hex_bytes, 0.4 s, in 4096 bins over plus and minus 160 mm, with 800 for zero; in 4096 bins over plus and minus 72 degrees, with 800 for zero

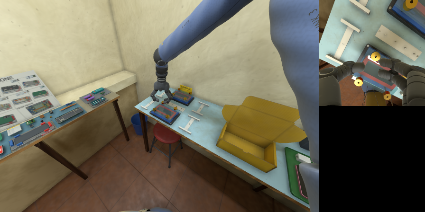R 15 503 650, 0 100 0, 98 0 -17, 32, tips 0 -28 158, 15 26 160, -15 27 160. Base. Camera 580, 0 64 76, 100 0 0

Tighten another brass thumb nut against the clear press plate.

8C187387F7FE7FA373C9A800800800800800800800800800800800800
